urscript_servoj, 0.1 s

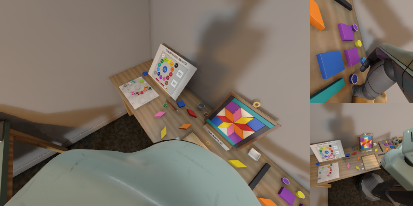R joints 83 43 57 38 -75 -100, 291 -718 45, 5 -46 -89, 99 10 0, 27, tips 19 25 149, 19 88 150, 8 52 90, -13 48 79. Torso joints 576. Base. Camera 92 35 765, 49 29 -82, 51 -86 0
servoj([1.4477, 0.7442, 0.9965, 0.6626, -1.3086, -1.7464])
rq_move(196)
set_thumb([0.019, 0.025, 0.149])
set_index([0.019, 0.088, 0.150])
set_middle([0.008, 0.052, 0.090])
set_ring([-0.013, 0.048, 0.079])
set_torso([0.576])
set_base([0.000, 0.000, 0.0000])

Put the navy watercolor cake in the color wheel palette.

servoj([1.4436, 0.7407, 0.9840, 0.6648, -1.2881, -1.7575])
rq_move(197)
set_thumb([0.019, 0.024, 0.149])
set_middle([0.008, 0.052, 0.089])
set_ring([-0.013, 0.048, 0.080])
set_base([0.000, 0.000, -0.0003])
